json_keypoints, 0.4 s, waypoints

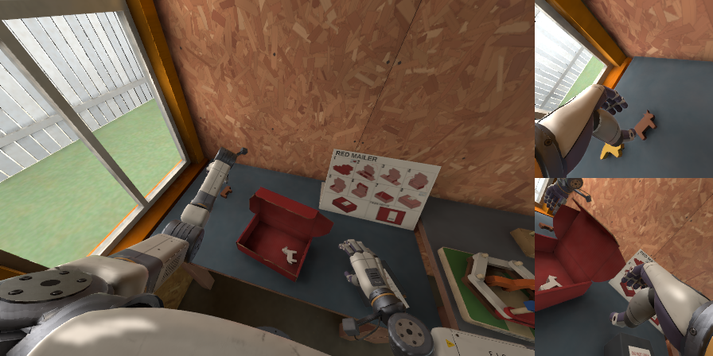R 391 -154 170, 49 19 -85, 80 31 52, 65, tips 15 7 124, 21 86 126, 4 86 125, -12 87 122, -27 89 109. L 652 408 117, -1 0 -100, -50 -86 0, 44, tips 15 -17 125, 21 -77 126, 4 -77 126, -12 -77 122, -28 -79 109. Camera 127 23 749, 67 20 -72, 28 -96 0
{"right": {"points": [332.2, -176.7, 272.7, 357.1, -167.1, 148.3, 424.4, -141.2, 192.5], "thumb": [14.9, 6.7, 124.1], "index": [21.1, 86.5, 125.7], "middle": [4.5, 86.2, 124.8], "ring": [-12.3, 86.7, 121.9], "little": [-27.3, 89.2, 108.9]}, "left": {"points": [653.1, 407.7, 237.2, 636.0, 380.4, 117.3, 668.4, 435.9, 117.2], "thumb": [15.3, -17.3, 124.7], "index": [21.1, -76.6, 125.8], "middle": [4.1, -76.6, 125.8], "ring": [-12.2, -77.0, 122.2], "little": [-27.5, -79.2, 109.4]}}

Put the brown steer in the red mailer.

{"right": {"points": [332.1, -176.7, 272.7, 357.3, -166.9, 148.5, 424.1, -141.3, 192.4], "thumb": [14.7, 6.6, 124.1], "middle": [4.5, 85.3, 125.6], "ring": [-12.3, 86.5, 121.9], "little": [-27.6, 89.4, 108.9]}, "left": {"points": [652.8, 409.7, 136.6, 639.3, 373.2, 16.6, 664.8, 446.5, 16.5], "thumb": [15.3, -10.4, 124.7], "index": [21.1, -83.0, 125.7], "middle": [4.1, -83.7, 125.7], "ring": [-12.2, -84.1, 122.1], "little": [-27.5, -86.2, 109.4]}}
